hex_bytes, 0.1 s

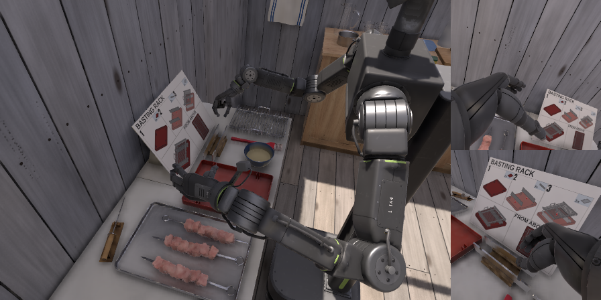R -6 718 1002, -7 88 -46, -99 -2 10, 16, tips 13 26 104, 19 54 105, 5 54 104, -8 34 55, -18 33 50. L -68 513 488, -14 37 92, 99 10 11, 81, tips 13 10 103, 18 -89 104, 3 -90 105, -11 -90 102, -24 -88 86. Base. Camera 858, 1 68 74, 100 -1 0

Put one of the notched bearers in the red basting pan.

82C85A89F816824831C807F779B8208098448168008328138008058167FE803816800800800800800800000800800800800800800800800800800800800800800800800800800
